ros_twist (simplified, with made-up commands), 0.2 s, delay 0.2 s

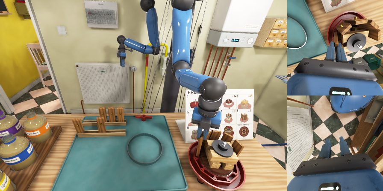R 284 -267 184, 0 0 -100, 0 100 0, 30. L 227 681 194, -12 3 -99, -65 75 11, 11. Base. Camera 625 925 617, -37 -76 -53, -91 41 5

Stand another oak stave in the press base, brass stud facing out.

right_twist: {linear: {x: 0.000, y: 0.000, z: 0.000}, angular: {x: 0.00, y: 0.00, z: 0.00}}
right_gripper: {position: 0.030}
left_twist: {linear: {x: 0.007, y: 0.003, z: -0.014}, angular: {x: -0.02, y: 0.04, z: 0.00}}
left_gripper: {position: 0.000}
cmd_vel: {linear: {x: 0.000, y: 0.000}, angular: {z: 0.00}}
